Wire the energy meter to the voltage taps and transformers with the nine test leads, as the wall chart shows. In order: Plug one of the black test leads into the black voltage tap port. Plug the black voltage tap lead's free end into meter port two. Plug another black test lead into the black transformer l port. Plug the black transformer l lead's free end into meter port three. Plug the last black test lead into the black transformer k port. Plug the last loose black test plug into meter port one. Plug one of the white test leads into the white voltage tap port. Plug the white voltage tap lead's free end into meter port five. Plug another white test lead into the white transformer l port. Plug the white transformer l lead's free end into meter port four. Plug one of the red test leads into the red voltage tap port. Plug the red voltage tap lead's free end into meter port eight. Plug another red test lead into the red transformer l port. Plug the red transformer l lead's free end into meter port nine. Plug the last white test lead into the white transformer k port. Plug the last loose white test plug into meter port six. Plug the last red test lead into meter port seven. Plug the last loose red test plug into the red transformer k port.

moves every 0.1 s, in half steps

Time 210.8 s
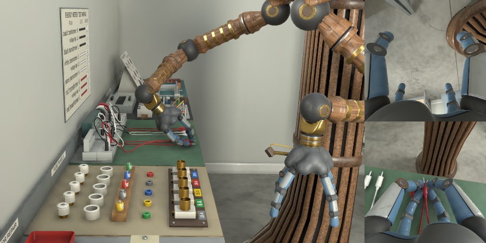C514 R511631694567573513463548420017t500483678i516500677m501519678r481499678e510540770 L592625525500600500452500588195t500610679i610500679m500390679r390500679e686561572

Rt500499500i501500501m499499501r501501501
R502498501t500500501i502500501m499498499r501501499
R502494501t500505498i495500497m498491495r508501495
R502488501t500511494i486500492m499484491r516501491
R502484505t500516490i479500486m499477485r523502485
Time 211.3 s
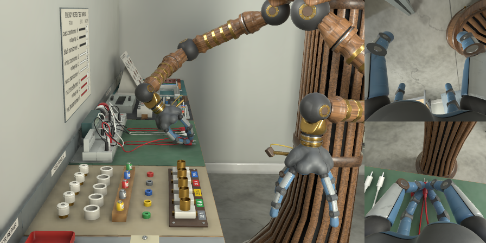C514 R511629694567573513463548421011t500485677i513500675m502516677r484498676e510540770 L592625525500600500452500588195t500610679i610500679m500390679r390500679e686561572

R501480507t500515490i480500486m498477485r523502485
R495474513t500510494i486500491m497484490r516502490
R488472518t500508495i488500493m497486492r514503492e492478510
R478472520
R473472519
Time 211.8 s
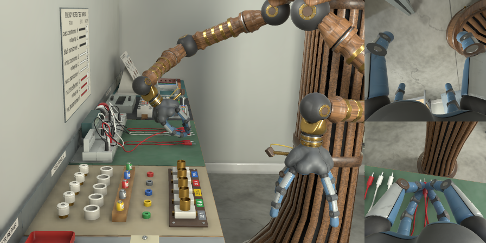C514 R507622698567573513463548420010t500486676i512500675m502515676r484498676e509535773 L592625525500600500452500588195t500610679i610500679m500390679r390500679e686561572

R481482514
hold
hold
hold
hold
